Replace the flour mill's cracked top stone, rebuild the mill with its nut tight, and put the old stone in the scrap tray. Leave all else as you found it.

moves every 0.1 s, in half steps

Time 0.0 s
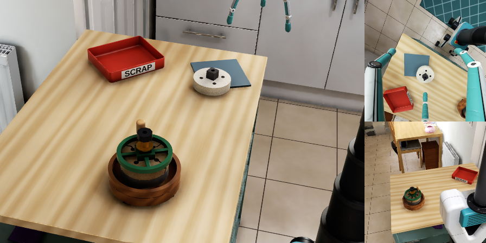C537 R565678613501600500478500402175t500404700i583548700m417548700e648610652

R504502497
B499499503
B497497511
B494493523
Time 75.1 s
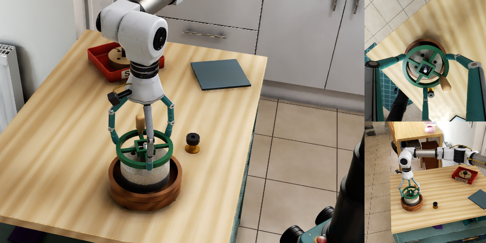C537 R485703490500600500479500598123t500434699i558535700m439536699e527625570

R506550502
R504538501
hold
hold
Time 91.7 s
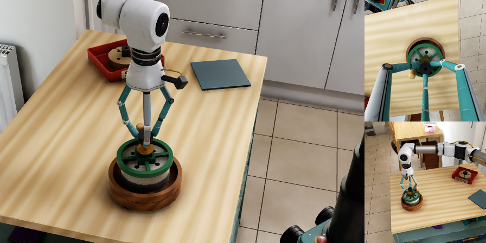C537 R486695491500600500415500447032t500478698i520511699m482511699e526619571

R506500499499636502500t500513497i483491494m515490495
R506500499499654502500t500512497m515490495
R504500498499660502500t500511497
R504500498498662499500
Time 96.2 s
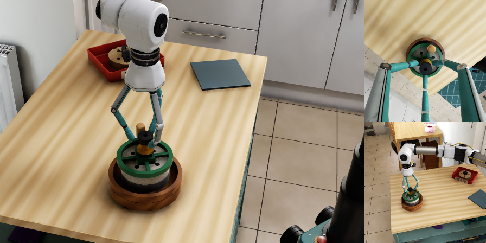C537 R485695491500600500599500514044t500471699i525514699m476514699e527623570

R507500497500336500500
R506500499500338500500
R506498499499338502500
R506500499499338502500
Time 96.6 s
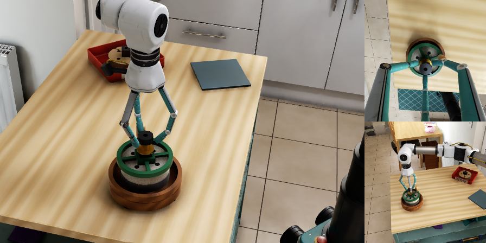C537 R486695490500600500563500578044t500471699i525514699m476514699e527622570

R506500499500336500500
R506500499502336501500
R506500499502336501500
R506500499500336500500
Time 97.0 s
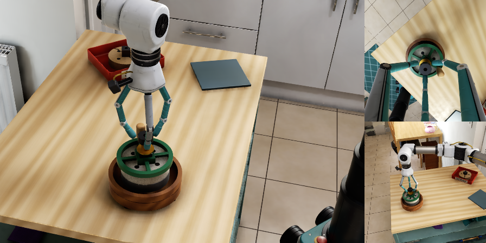C537 R486695490499600500471500596044t500471699i525514699m476514699e527621571

R506500502500338500500
R504498501500338500500
R504498501500338500500
R506498499500336500500
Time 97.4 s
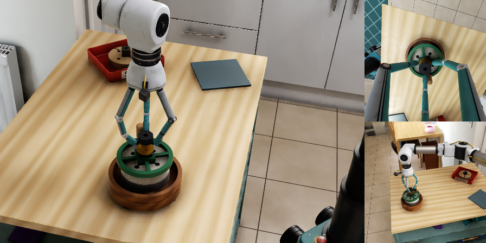C537 R486695490499600500409500540044t500471699i525514699m476514699e526620571

R504500501502336501500
R504500501502336501500
R504500501502344501500
R504500501501384498500
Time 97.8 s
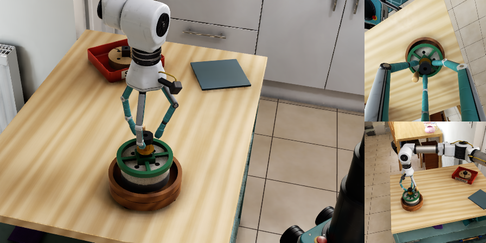C537 R486695491499600500410499457044t500471699i525514699m476514699e526619571

hold
hold
R506500499500490500500
R506500499
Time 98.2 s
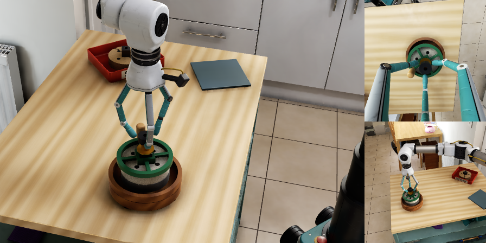C537 R486695491500600500426500433044t500471699i525514699m476514699e526619571

hold
Rt500502500i498499500m501499500
R506500499500504500500t500508500i493496500m506497500
R506500499500508500500t500502500i499499500m501500500
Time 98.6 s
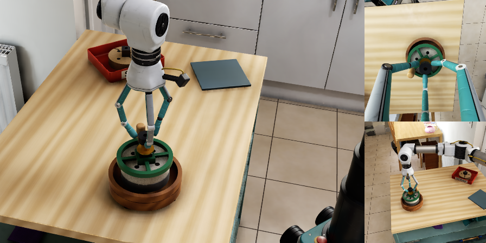C537 R486695491500600500426500433035t500477699i521512699m479512699e526619571

R506500499500514500500t500505498i493496498m507496498
R504500498500524500500t500511496i485491495m515491495
R504500498500560500500t500519495i476486492m524486492
R504500498500602500500
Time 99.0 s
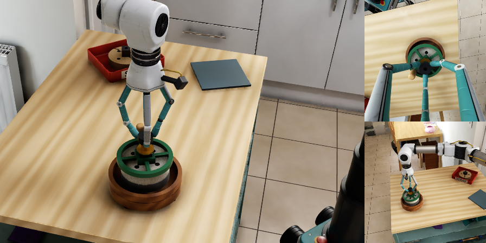C537 R486695491500600500415500447030t500479698i519510699m482511698e526619571

R506500499500636500500t500517495i476488491
R504500498500654500500m522486492
R504500498500660500500t500518494i475488490m522485491
R504500498500662500500m523485491
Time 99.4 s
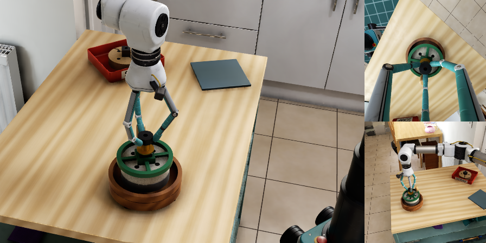C537 R486695491500600500403500523030t500479698i519510699m482511698e526619571

R504500498499662502500i474488491
R504500498499664502500
R504500498499664502500
R502500497500664500500
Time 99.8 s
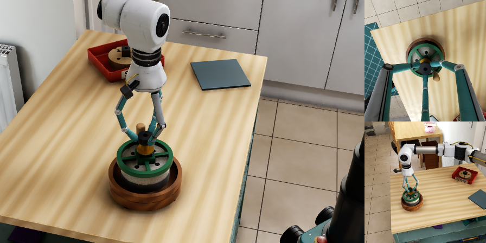C537 R486695490500600500454500589030t500479698i519510699m482511698e527620571

R501500498500664500500
R501500498500664500500
R503500500500664500500t500517495i475488490m524484490
R503500500500664500500
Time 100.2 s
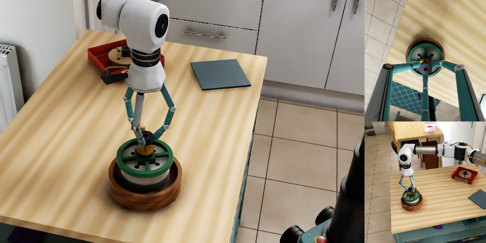C537 R486695490500600500538500592030t500480698i519511699m482511699e527621570

R503500500499664502500
R503500500499662502500
R503500500499662502500
R503500500500664500500
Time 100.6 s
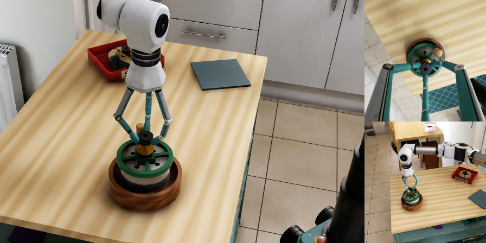C537 R486695490500600500595500532030t500480698i519511699m482511699e527622571

R503500500500664500500
R504500501500664500500
R504500501500664500500
R504500501499664502500
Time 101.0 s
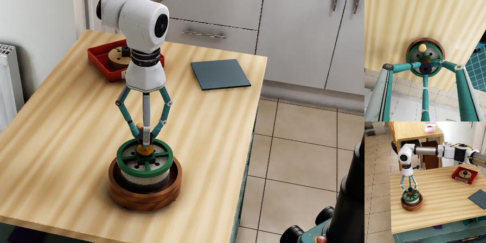C537 R486695491500600500586500448030t500480698i519511699m482511699e527623570

R504500501499664502500
R504500501500664500500
R504500501500662500500
R506500499500656500500
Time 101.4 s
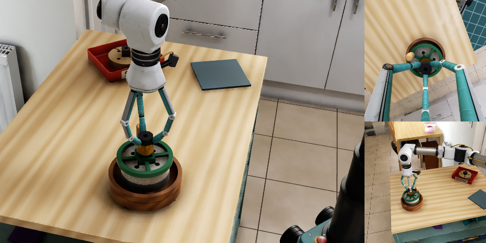C537 R486695491500600500516500401030t500480698i519511699m482511699e527625571

R506500499500616500500
hold
R503500500500530500500
hold
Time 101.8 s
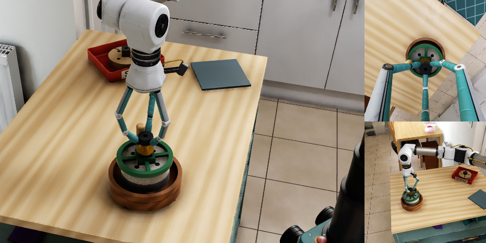C537 R486695491500600500477500403030t500480698i519511699m482511698e527626571

Ri473488490m523483490
hold
Rt500513496i480491493m517487493
R503500500500496500500t500504499i493497498m506496498
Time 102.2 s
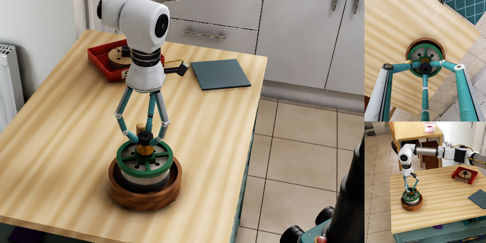C537 R486695491500600500476500403030t500479698i519511699m482511699e527626571

R504500501500492500500t500499500i501500500m500501500
R504500501500486500500t500499500i501501500m499501500
R504500501500476500500t500499500i501501500m499501500
R504500498500440500500t500498500i501501500m498501500
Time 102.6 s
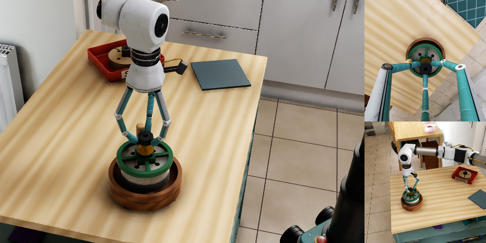C537 R486695491500600500482500402035t500477698i521512699m480512699e527626571

R504500498500398500500t500497500i502501500m498502500
R504500498500364500500t500498500m498501500
R503500500502346501500t500498500i502501500m498501500
R503500500502340501500t500498501i502501500m498501500
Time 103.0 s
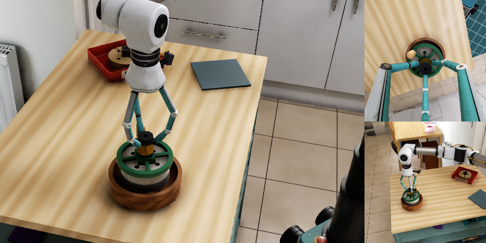C537 R486695491500600500550500414041t500474698i524514699m477514699e527625571

R503498500500338500500t500498501m498501500
R504498498500338500500t500498501
R504500498500336500500
R504500498500336500500
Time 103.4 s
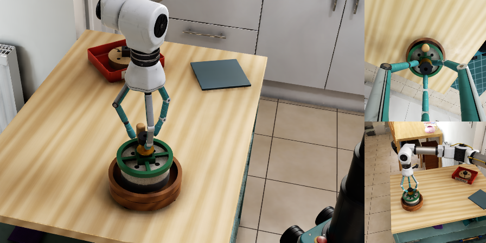C537 R486695491500600500596500471044t500472699i525514699m476515699e527623570

R506500499500336500500
R507500497500336500500
R507500497500336500500
R506500499500336500500
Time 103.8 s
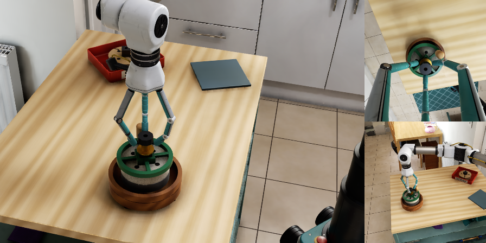C537 R486695490500600500584500554044t500472699i525514699m476515699e527622570

R506500499500338500500
R506500499500338500500
R506500499500338500500
R506500499500336500500
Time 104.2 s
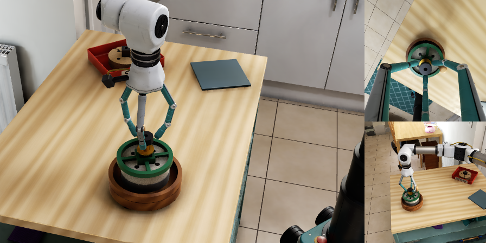C537 R486695490500600500514500599044t500472699i525514699m476515699e527621570

R506500499500336500500
R504500501500336500500
R504498501500336500500
R504498501500336500500
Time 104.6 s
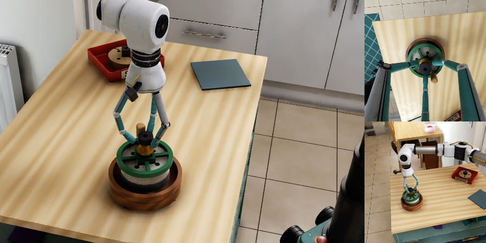C537 R486695490500600500426500567044t500472699i525514699m476515699e527620571

R506498499500336500500
R506500499500336500500
R504500501500338500500
R504500501500338500500
